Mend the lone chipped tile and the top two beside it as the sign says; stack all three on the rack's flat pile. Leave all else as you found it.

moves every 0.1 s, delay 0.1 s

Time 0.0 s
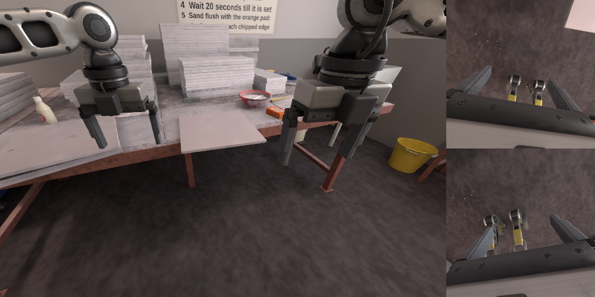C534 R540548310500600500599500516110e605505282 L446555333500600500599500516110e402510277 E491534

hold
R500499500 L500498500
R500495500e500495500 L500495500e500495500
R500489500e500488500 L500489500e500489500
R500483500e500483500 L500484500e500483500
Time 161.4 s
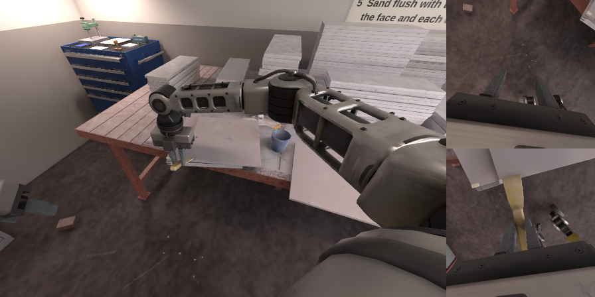C544 R462607344500600495599500488019e532541329 L404585290493594534598500521055e378558211 E473543

R497502498
R509502496
R516502496
R515502497
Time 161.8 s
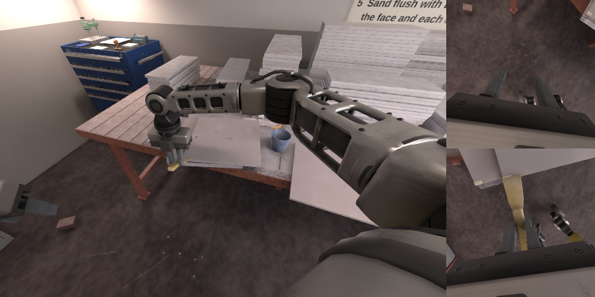C544 R462607343499600495599500489019e531542329 L404585290493594533598500521055e378558211 E473543

R504502498
R493502499
R486502499
R486502499
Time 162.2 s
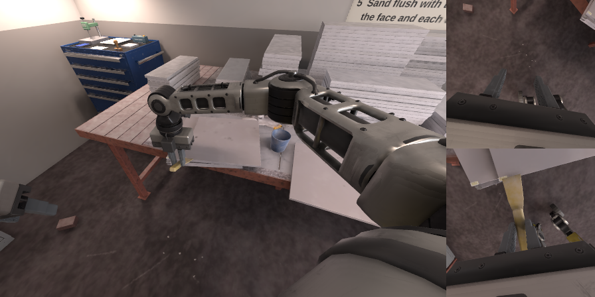C544 R462607343500600495599500488019e532542329 L404585290493594533598500521055e378558211 E473543

R497502498
R509502497
R516501496
R515498497
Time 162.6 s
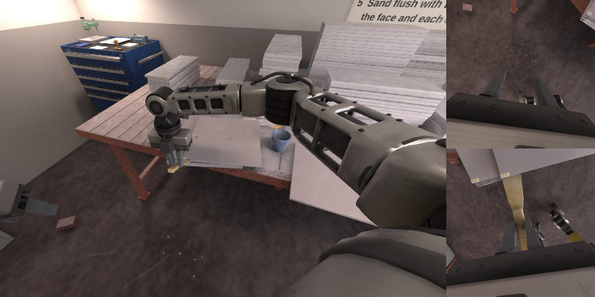C544 R462607342499600493599500488019e531542328 L404585290493594533598500521055e378558210 E473543

R509491498
R503484500e503488502
R500481500
R500482500
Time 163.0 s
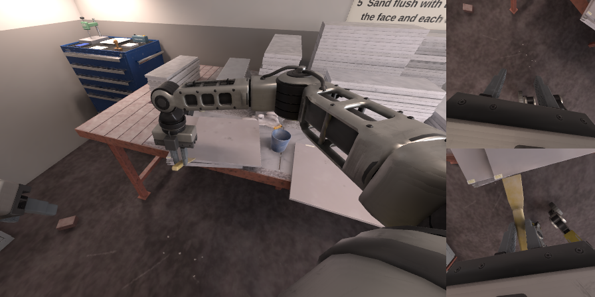C544 R465603341499600493599500488019e536540330 L404585290493594533598500521055e378558210 E473543

R500489500
hold
hold
R520494500505488502500
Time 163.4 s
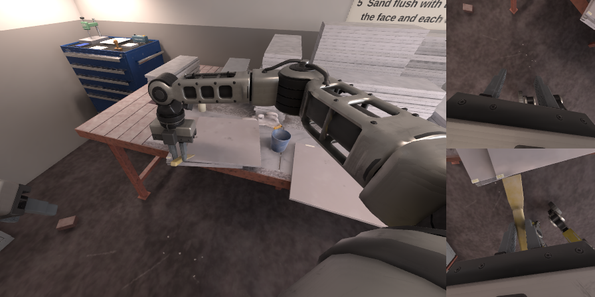C544 R465599341499600493599500488019e536538330 L404585290493594533598500521055e378558210 E473543

R539487500509476503500
R548483500511472503500
R547483499511472503500
R546484499510471503500
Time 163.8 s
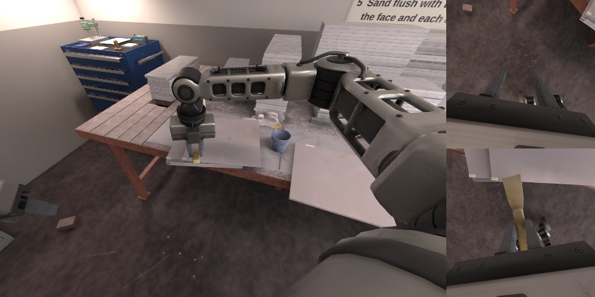C544 R481594341495600506598504521019e552535331 L404585290493594533598500521055e378558210 E473543

R546484499510471503500e558490485
R546484499511472503500
R542485498510474503500
R526491499506483501500
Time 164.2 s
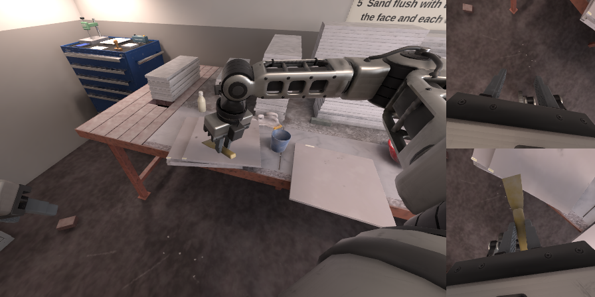C544 R501587341485597518580502559019e577531324 L404585290493594534598500521055e378558210 E473543

R509497500
hold
hold
B500500499
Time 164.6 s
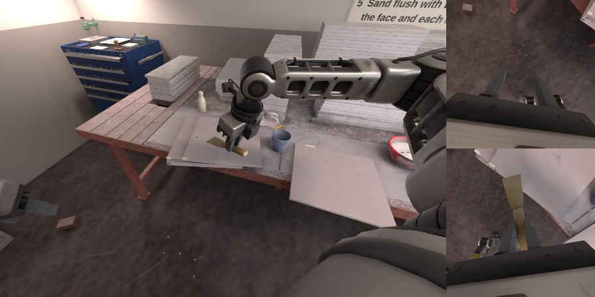C544 R505585340483597519574500567019e586531320 L404585290493594533598500521055e378558210 E473543

B495500492
B486500479
R502499499 B475501463
L502499499 B466501450
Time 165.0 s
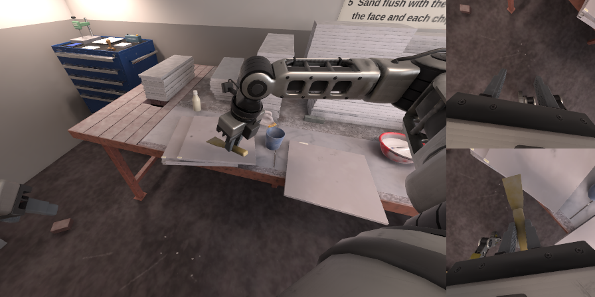C544 R505586340483597519574500567019e584531322 L404585290493594533598500521055e378558210 E473543

L502499500 B459502439
B455503432
R501500500 B452503429
B452503429
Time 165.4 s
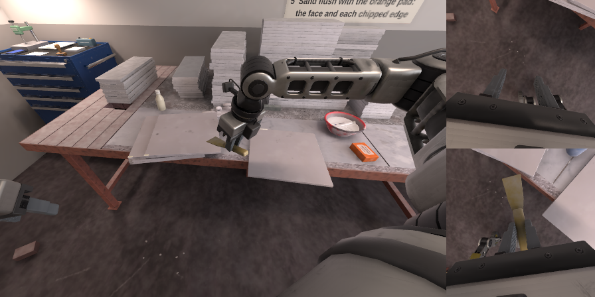C544 R505585340483597519574500567019e582531324 L404585290493594533598500521055e377558210 E473543

L500500500 B455503432
B460503438
B466502449
R498500500 B474501462
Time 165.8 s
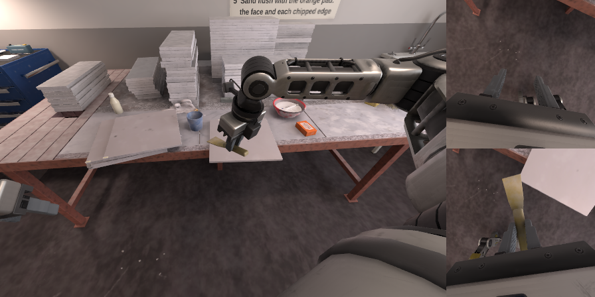C544 R505585341482597519574500567019e583531323 L404585290492594533598500521055e377558210 E473543

L499500500 B484500476
L498501500 B495500489
R498501501 L498501500 B507500491
B518500481
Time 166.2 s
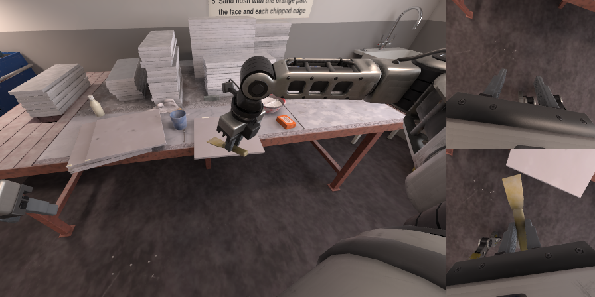C544 R505585340483597519574500567019e586531320 L404585290492594534598500521055e378558211 E473543

R500501502 L500501502 B529499466
B539498452
R501501501 B547498442
B554497434
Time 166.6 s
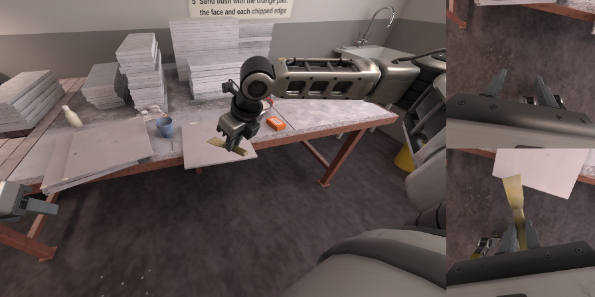C544 R505585341483597519574500567019e585531320 L404585290493594534598500521055e380558206 E473543

R501500500 L500500501 B558496428
B561496425
B561496426
B558496429
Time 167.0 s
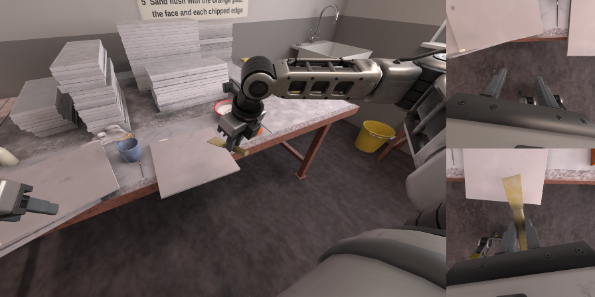C544 R505585340483597519574500567019e585531319 L404585290493594533598500521055e380558204 E473543

B553496434
B547497442
B538498453
B528499465
